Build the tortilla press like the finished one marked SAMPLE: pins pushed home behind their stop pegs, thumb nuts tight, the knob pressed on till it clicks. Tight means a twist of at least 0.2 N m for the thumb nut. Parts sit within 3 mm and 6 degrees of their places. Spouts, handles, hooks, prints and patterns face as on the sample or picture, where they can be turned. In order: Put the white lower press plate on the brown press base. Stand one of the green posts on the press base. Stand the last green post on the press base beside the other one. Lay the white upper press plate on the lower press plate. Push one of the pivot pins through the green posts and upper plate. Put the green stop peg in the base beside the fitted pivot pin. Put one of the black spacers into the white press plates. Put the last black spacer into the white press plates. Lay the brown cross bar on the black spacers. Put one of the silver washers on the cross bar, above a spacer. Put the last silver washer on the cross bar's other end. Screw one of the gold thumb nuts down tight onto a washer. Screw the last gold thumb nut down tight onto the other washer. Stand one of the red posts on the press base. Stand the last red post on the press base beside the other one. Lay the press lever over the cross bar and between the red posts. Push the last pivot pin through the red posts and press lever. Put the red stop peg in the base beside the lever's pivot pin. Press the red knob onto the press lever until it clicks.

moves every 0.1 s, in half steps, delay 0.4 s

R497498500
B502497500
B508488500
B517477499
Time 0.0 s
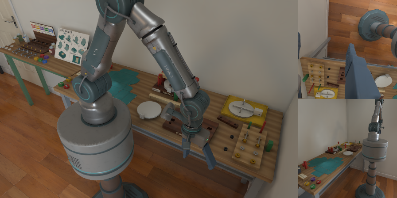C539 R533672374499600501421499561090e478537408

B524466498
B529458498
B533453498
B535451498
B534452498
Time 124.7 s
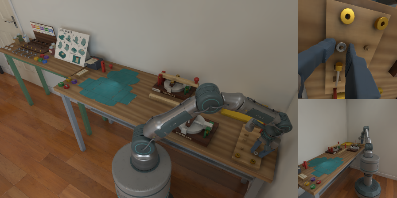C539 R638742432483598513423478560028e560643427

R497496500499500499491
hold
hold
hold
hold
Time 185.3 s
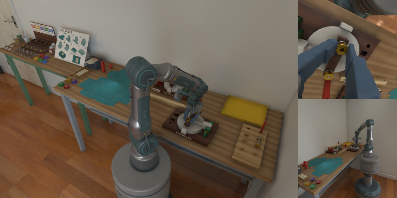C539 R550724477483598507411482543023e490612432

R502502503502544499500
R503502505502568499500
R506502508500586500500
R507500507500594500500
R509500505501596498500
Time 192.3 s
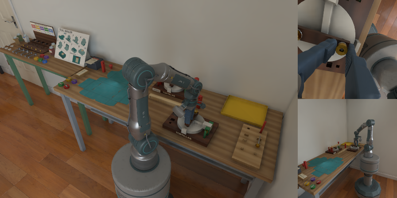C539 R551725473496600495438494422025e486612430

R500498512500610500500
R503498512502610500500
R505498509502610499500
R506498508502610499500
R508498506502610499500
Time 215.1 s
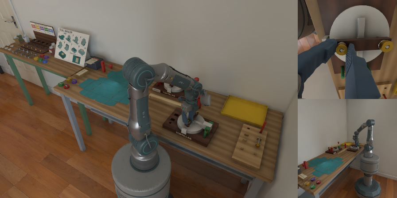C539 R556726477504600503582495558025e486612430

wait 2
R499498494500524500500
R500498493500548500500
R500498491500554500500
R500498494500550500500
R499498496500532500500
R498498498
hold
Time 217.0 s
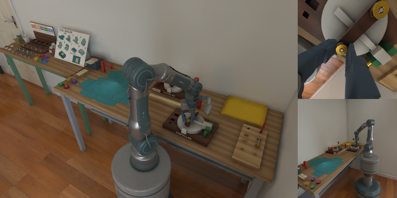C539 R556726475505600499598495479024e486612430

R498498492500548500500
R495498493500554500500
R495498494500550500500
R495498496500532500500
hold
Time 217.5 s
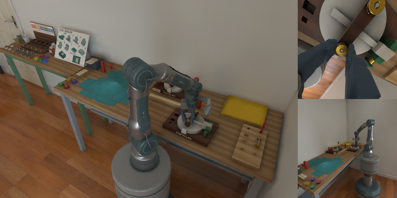C539 R556726474504600498595495470024e486612430

hold
R499498498500502500510
R499498498500502500509
hold
hold
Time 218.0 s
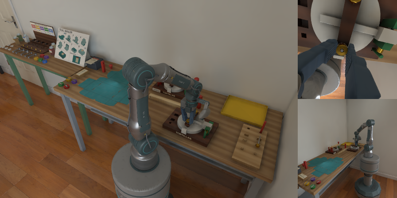C539 R556726473503600497580495440023e486612430

R499498498500498500500
R503498500500478500500
R506496501500454500500
R505496507500428500500
R502496512500408500500
R500498513501398497500
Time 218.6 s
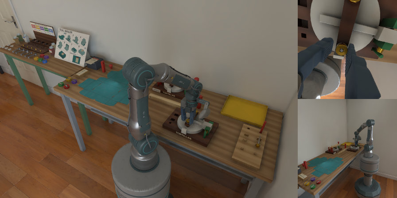C539 R556726473503600497581495442032e487612431

R498498512502396498500
R494498512500396500500
R491498512500400500500
R490498507500418500500
R490498500500442500467
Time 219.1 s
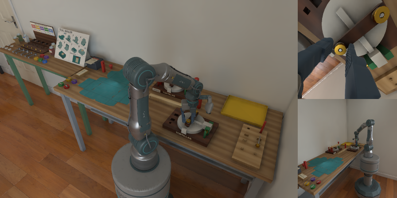C539 R557726476505600500600495506032e487612431

R493498499500468500500
hold
hold
R500498497501506502500
R502498496501524502500
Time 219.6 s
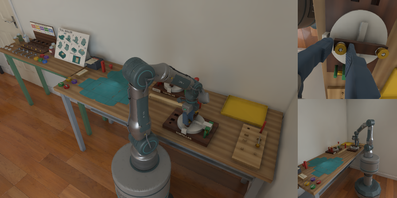C539 R555726478503600504562495578031e486612430

R502498493500544500500
R503498492500556500500
R502498491500556500500
R502498494500536500500
R500498496498516499500
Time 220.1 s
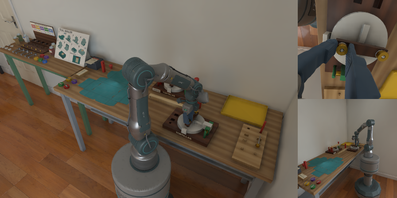C539 R555726478503600504566495575023e486612430

hold
hold
R500498496500528500500
R499498493500550500500
R500498491500558500500
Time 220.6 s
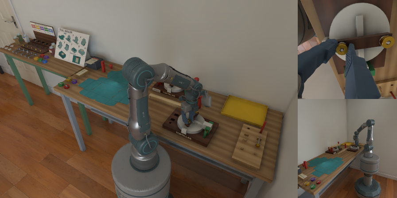C539 R556726477504600503587495550024e486612430

R499498491500556500500
R497498493500536500500
hold
hold
R496498496500524500500
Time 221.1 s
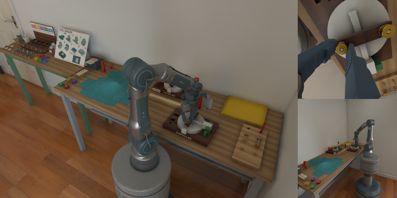C539 R557726476505600501597495524025e486612430

R496498494500548500500
R496500492500556500500
R497500494500550500500
R499500496500532502500
hold
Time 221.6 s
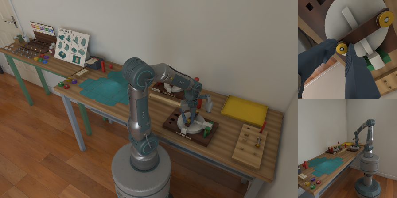C539 R557726475505600500600495496025e486612430

R499500496500506500500
hold
hold
R499498496499494498500
R498498494499488498500
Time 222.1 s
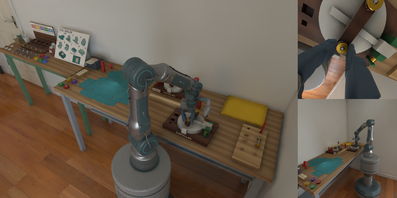C539 R556726474504600499595496468024e486612430

R498498494
hold
hold
R497498497500496500500
R496498495500494500500
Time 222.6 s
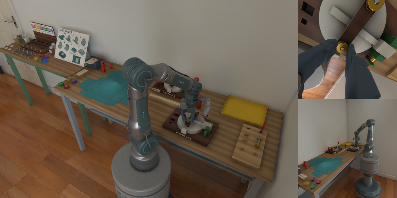C539 R556726474505600499596495472024e486612430

R497498497500496500500
hold
hold
R498498501500498500500
R498498501500496500500
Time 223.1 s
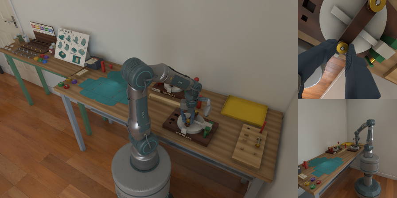C539 R556726473505600499597495475024e485612430

R498498501500496500500
hold
hold
hold
R499498498500500500510
R499498498500500500503
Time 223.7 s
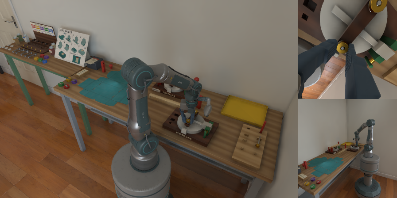C539 R556726474505600499597495478023e485612430

hold
hold
hold
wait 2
R498498499500500500503
hold
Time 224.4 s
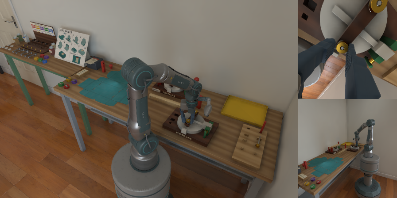C539 R556726474505600499597495478026e485612430

R499490498
R499476498
R503464505500492500507
R506460517500480500500
R512468532500464500500
R514484544500452502500
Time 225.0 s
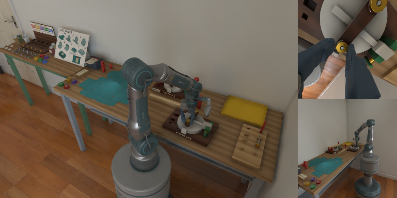C539 R556725473505600499597495478029e485612430

R517494550500444502500
R518498554500442502500
R518498552500442500500
R519498552502442500500
R518496551502442501500
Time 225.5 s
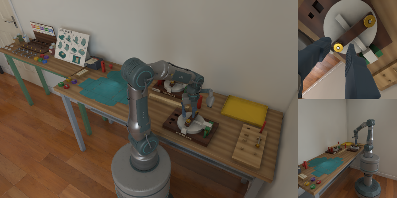C539 R559718481504600500600496508036e489612432

R517496553500442500500
R516496553499442502500
R519494553500442503500
R521494552501442501500
R518494552500442500500
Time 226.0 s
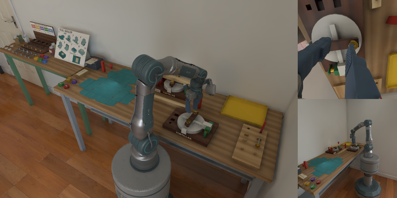C539 R564717495502600502583497555036e497612439

R517494551500442500500
R518496551500442500500
R517496551500442500500
R517496551500442500500
R519498550500442500500
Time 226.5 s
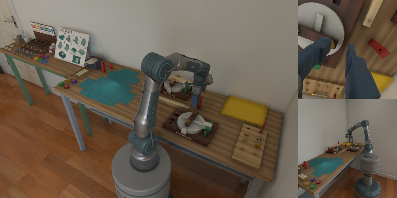C539 R570716511500600501536499593036e508616450

R519498552500442500500
R518498553500442500500
R519498550500442498500
R515504542501452498500
R508514529500468500500
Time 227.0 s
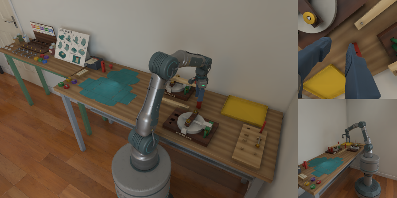C539 R575716524499600500487500599036e514619459

R503516514500484500500
hold
hold
R500498497
hold
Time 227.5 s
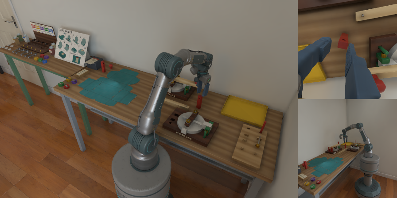C539 R580719536499600499443500582036e521625469

R498498499500498500500
R498498499
R497508498500502500500
R494522498
R494536498
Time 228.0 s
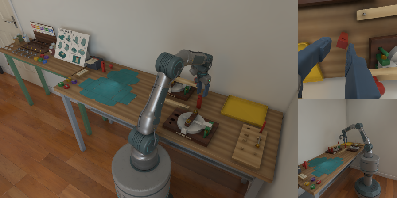C539 R580719537499600499442500582036e521625469

R497542498
R501534496
R502522494
R501508496
hold
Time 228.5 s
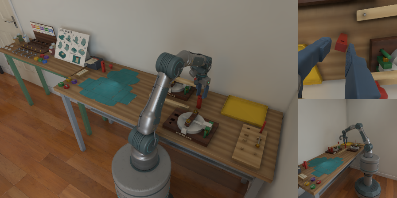C539 R579725536499600499442500582036e522626470

hold
R498498499501500498463
hold
hold
hold
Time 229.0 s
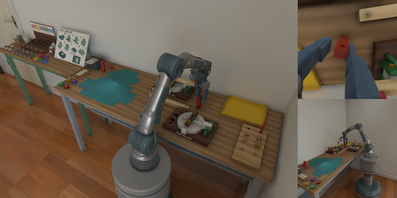C539 R580730536499600499442500582036e523627471

hold
hold
hold
hold
R497482498
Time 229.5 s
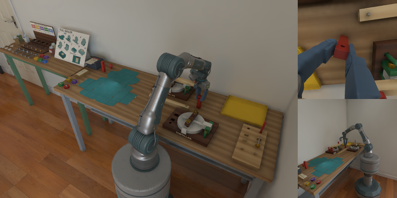C539 R580730536500600500442500582024e522626471

R493464495
R479454485500496500500
R461452475500490500500
R439458461499484502500
R423466452499480502500
R415480446500478500500
R411488443499478502500
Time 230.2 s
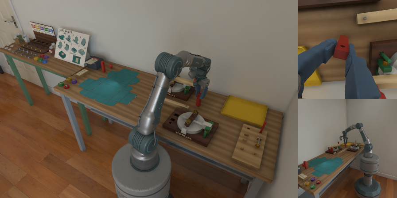C539 R576722533500600500440500580024e517623466

R411494445500478503500
R412496446500478503500
R415496447499480501500
R425500452498482501500
R448512467498486501500
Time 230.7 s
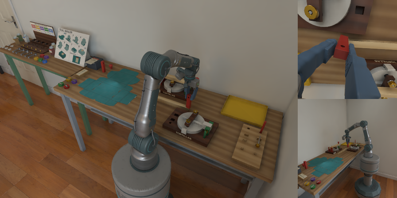C539 R553717519500600500425500566024e501614449

R471520483500492503500
R488516493
R498504497500500500500
hold
hold
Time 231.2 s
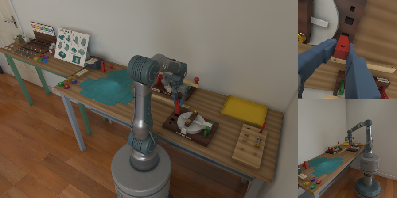C539 R537718509500600500416500555024e492612438

R501502497
R502508496503500501500
R501512497
R499514498
R499518498
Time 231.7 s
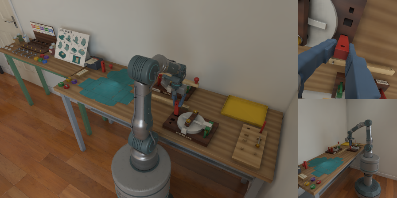C539 R537720509499600500416500554024e492612438

R499522498
R499524498
R499528498
R499530498
R499528498
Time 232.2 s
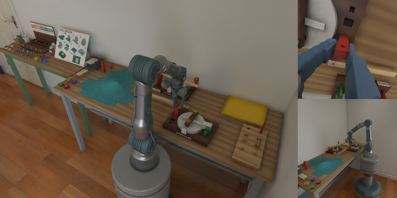C539 R537724508499600501416499554024e492612439

R499522498
hold
hold
R499508498501500502510
R499502498500500500500
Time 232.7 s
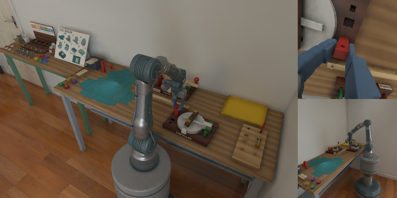C539 R537727508500600500416499554024e494612441

R499500498
hold
hold
R498496497501500502492
hold
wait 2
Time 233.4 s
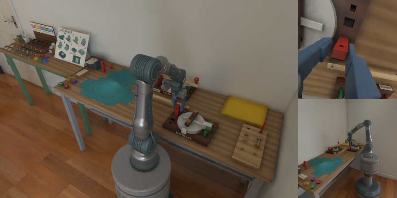C539 R537728508500600500416500554034e494612441

R497498499502500499473
hold
hold
hold
hold
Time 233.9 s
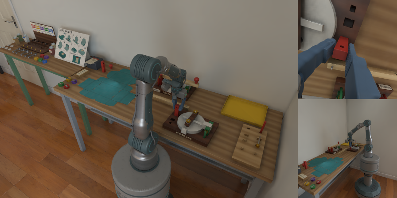C539 R537728508499600500416499554025e494612440

hold
R497498499500500500510
hold
hold
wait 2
R499498498500500500491
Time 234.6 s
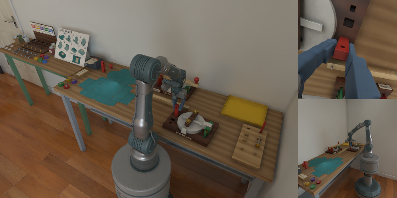C539 R537727508499600501416499554030e493612440

hold
hold
hold
hold
R500496500500500500508
